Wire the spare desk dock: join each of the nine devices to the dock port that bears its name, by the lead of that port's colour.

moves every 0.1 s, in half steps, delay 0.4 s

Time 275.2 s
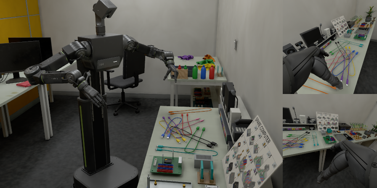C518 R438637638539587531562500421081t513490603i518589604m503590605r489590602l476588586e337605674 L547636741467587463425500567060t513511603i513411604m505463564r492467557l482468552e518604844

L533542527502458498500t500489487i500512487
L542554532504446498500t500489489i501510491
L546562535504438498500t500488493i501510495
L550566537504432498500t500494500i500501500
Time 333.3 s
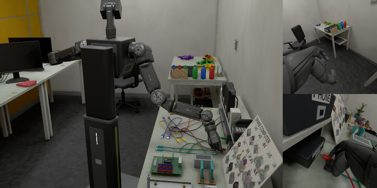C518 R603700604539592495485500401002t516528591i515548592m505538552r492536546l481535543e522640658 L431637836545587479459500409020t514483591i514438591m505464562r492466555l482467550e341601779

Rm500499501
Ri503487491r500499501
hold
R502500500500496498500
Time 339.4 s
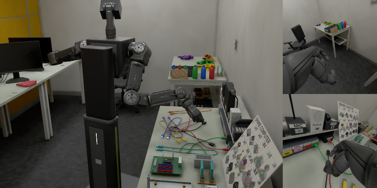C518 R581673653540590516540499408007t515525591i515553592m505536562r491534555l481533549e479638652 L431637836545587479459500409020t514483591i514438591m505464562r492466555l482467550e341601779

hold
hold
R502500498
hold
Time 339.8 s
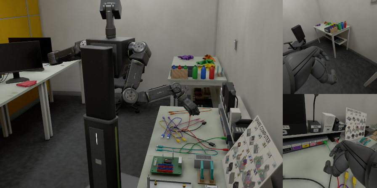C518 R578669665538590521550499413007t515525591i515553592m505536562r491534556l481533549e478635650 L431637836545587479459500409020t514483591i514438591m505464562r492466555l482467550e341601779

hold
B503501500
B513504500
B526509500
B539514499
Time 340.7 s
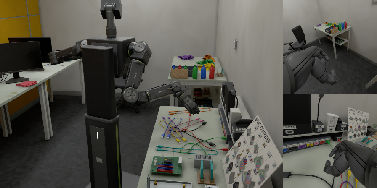C518 R580669674538590522550500413007t515526591i515553592m505536562r491534556l481533549e480635660 L433636845545587480459500409020t514483591i514438591m505464562r492466555l482467550e343601790

B549518500
B540515500
B528510500
B514505499
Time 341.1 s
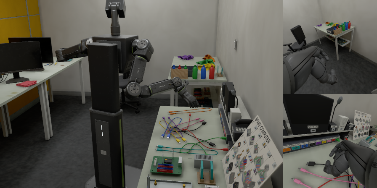C518 R584669700538590522550500413007t515525591i515553592m505536562r491534556l481533549e484635685 L437637872545587479458499409020t514483591i514438591m505464562r492466555l482467550e347601815

hold
hold
hold
hold
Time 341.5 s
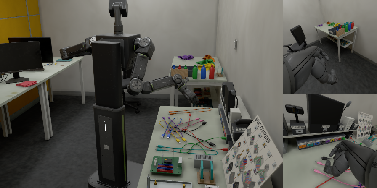C518 R586669714538590521550499413007t515525591i515553592m505536562r491534556l481533549e486635698 L440637886545587478458499409020t514483591i514438591m505464562r492466555l482467550e350601828

hold
hold
hold
hold
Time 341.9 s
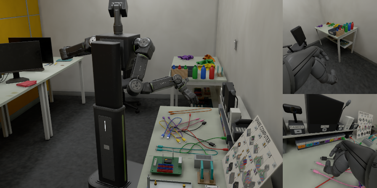C518 R586669712538590522550500413007t515525591i515553592m505536562r491534556l481533549e486635698 L440636884545587479458500409020t514483591i514438591m505464562r492466555l482467550e350601828

R502520498t500497500i500503500
R502542502
R502568504e504502500
R502582504e508500497
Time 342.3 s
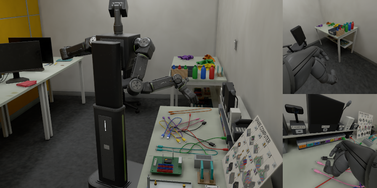C518 R586669713538590522550500413007t515525591i515553592m505536562r491534556l481533549e486635698 L440637885545587479458500409020t514483591i514438591m505464562r492466555l482467550e350601828

R502592502e512502497
R502590502e518502496
R502578504e523498487
R500558502e524494483
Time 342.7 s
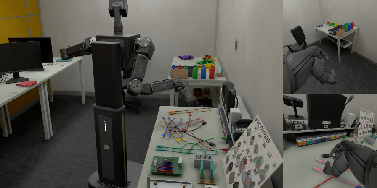C518 R586680713538590522550500413011t515523591i515556592m505536562r491534556l481533549e487636699 L440637885545587479458499409020t514483591i514438591m505464562r492466555l482467550e350601828

R500534500
hold
hold
hold
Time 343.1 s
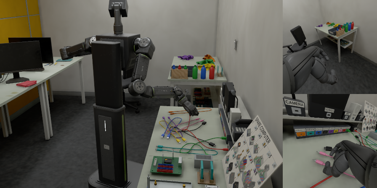C518 R587695714538590522550500413011t515523591i515556592m505536562r491534556l481533549e490636698 L440637885545587479458500409020t514483591i514438591m505464562r492466555l482467550e350601828

R513510507500498500500e521498490
R524520513500496500500e541496485
R526528515e550494482
R519530512e543494485
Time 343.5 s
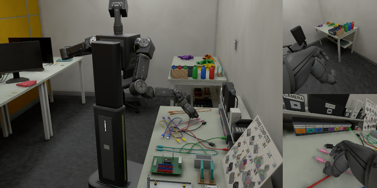C518 R587696714538590522550500413011t515523591i515556592m505536562r491534556l481533549e491636697 L440637885545587479458500409020t514483591i514438591m505464562r492466555l482467550e350601828

R511530507500498502500
R504528504
R500518500
hold
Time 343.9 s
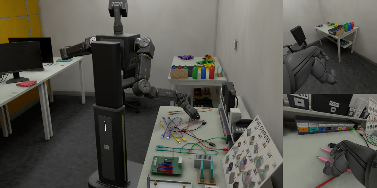C518 R590700716538590522551500414011t515523591i515556592m505536562r491534556l481533549e498635695 L440637885545587479458500409020t514483591i514438591m505464562r492466555l482467550e350601828

hold
Rt498499501i499501501
Rt498498501
Rt499502501i500498501l501499501
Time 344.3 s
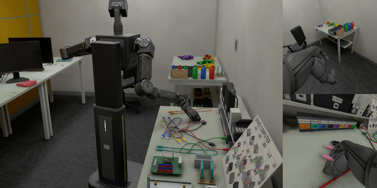C518 R591703717538590523552500415010t515523590i515556591m505536562r491534556l481533549e500636695 L440637885545587479458500409020t514483591i514438591m505464562r492466555l482467550e350601828

Rt499504501i500496501
hold
Ri500495500
Ri500495500
Rt499502500
R502508498500500500500t499497500i501495500
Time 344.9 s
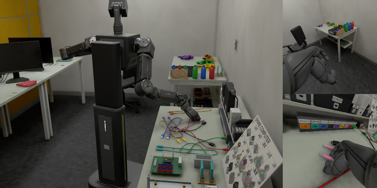C518 R591703717537590523552500415007t516525591i515553591m505536562r491533556l482533550e500635695 L440637885545587479458500409020t514483591i514438591m505464562r492466555l482467550e350601828

hold
Ri501496500
Rt499505499i500496498r500500499l500500499
Rt500517493i502487492m500500498r500500498l500500498
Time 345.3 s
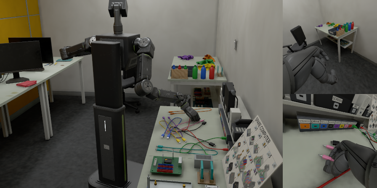C518 R591703717537590523552500415003t516526590i515549591m505536562r491533556l482533550e500635695 L440637885545587479458500409020t514483591i514438591m505464562r492466555l482467550e350601828

Rt503526485i505480483m500500497r500500497
R500504498t503527481i506478480l501500498
R502492498t503527481i506477479m500500497r500500497l501501498
R502478498t503527480
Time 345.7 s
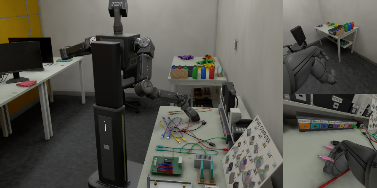C518 R591703717538590523552500415002t516526590i516546591m505536562r491533555l482533549e500636695 L440637885545587479458500409020t514483591i514438591m505464562r492466555l482467550e350601828

R504456496t502526482i506477481m500500497r500500498l500500498
R505440491500502500500t501522485i505480485r500500498l500500498e499476474
R515426470500508500500t500517489i504484489m500500497r500500498e508470467
R526418447500516500500t499515490i503486490r500500498l500501498e516466464
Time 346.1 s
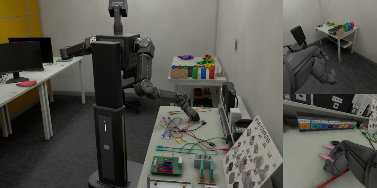C518 R591702717537590523552500415001t517528591i516546591m506537558r492533552l482533547e500635694 L440637885545587479458499409020t514483591i514438591m505464562r492466555l482467550e350601828

R535420420500524500500t499514491i503487491m500500498r500501498e519468468
R536430403500530500500t500516489i504485489m500500498r500501498l500501498e519472474
R530454388500536500500t501519488i504483487m500501498e516480482
R521476377500542502500t501521485i505481484r500501499l500501499e515488490
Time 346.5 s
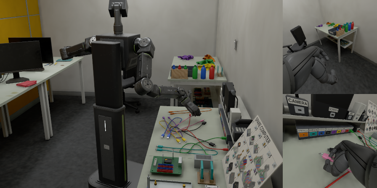C518 R593689712538590521548500412001t517528591i516546592m506537555r492533550l482534545e501630689 L440637885545587479458500409020t514483591i514438591m505464562r492466555l482467550e350601828

R514496370498544502500t501524483i505479482e516496496
R511506368498546502500t502526480i506477479r500501499e520500500
R511512368498544500500t502526479i506477478r500501499e528502501
R516520373498542500500e541504504
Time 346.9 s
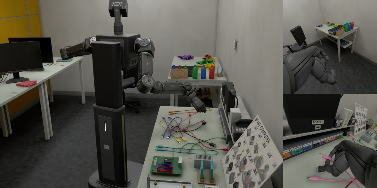C518 R599680693541590513529501404001t517528591i516546592m506537553r492534548l482535543e504626685 L440637885545587479458500409020t514483591i514438591m505464562r492466555l482467550e350601828

R526538390498534500500t502524483i506476478e555510510
R539554413498526500500e570514518
R540564443498518500500
R535562470498512500500
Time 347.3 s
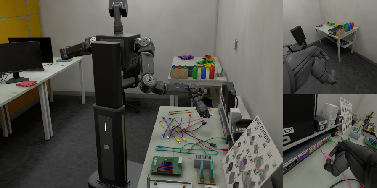C518 R601681669542591502502501400000t517531589i516546592m506538553r492535547l482535543e508626685 L440637885545587479458500409020t514483591i514438591m505464562r492466555l482467550e350601828

R527554487498508500500
R520542496500506500500
R512528499500504500500
R506516499t502521486i506477479r500501500
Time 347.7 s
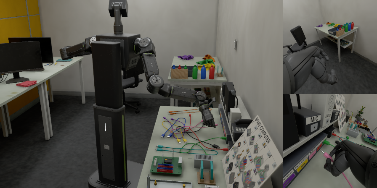C518 R608691656542591496489501401000t517531589i516547592m506538553r492536547l482535543e520629689 L440637885545587479458500409020t514483591i514438591m505464562r492466555l482467550e350601828

Rt501518489i505479483m500501499r499501499l500500499
Rt500513493i504483487m500501498l500501499
Rt499510496i503487491m500501499
hold
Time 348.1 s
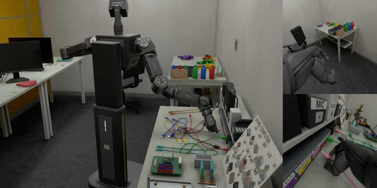C518 R611698656542591495486501401000t517530589i516546592m506538553r492536547l482535543e526631692 L440637885545587479458500409020t514483591i514438591m505464562r492466555l482467550e350601828

Rt500511495m500500501l500499501
hold
hold
hold
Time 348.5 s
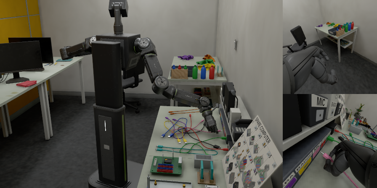C518 R611698656542591495486501401001t516529590i516546592m506539551r491536546l481536542e526631693 L440637885545587479458500409020t514483591i514438591m505464562r492466555l482467550e350601828

R502502500501502508500
R504504498502504516500
R508504497504504520500
R506504497504502518500
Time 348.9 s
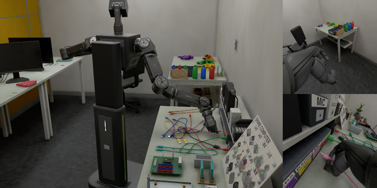C518 R611698656542591495486500401001t516528590i516546592m506539552r491536546l481535543e526631693 L440637885545587479458500409020t514483591i514438591m505464562r492466555l482467550e350601828

R506502499503502512500
R502502500501502508500
R500500500
hold
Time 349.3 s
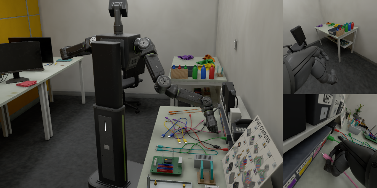C518 R611699655533594495484501401001t516528590i516546592m506539552r491536546l481535543e531629694 L440637885545587479458500409020t514483591i514438591m505464562r492466555l482467550e350601828

hold
hold
hold
hold
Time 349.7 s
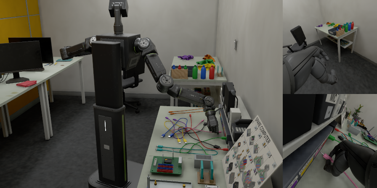C518 R611699655529595496483501401001t516528590i516546592m506539552r491536546l481535543e533629694 L440637885545587479458500409020t514483591i514438591m505464562r492466555l482467550e350601828

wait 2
R500498500500496502500
R502498500502494502500
R504498500
R504498500
R504500500
R506500499
R508500499
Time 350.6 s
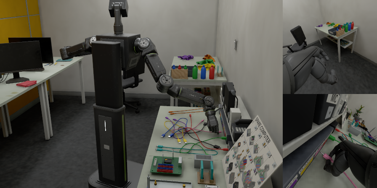C518 R612699655529596497486501401001t516528590i516546592m506539552r491536546l481535543e533629694 L440637885545587479458500409020t514483591i514438591m505464562r492466555l482467550e350601828

R508498497
R508496497t502512494m500499501r500500501l501500500
R506496497498500498500
Rt502514494i503486490
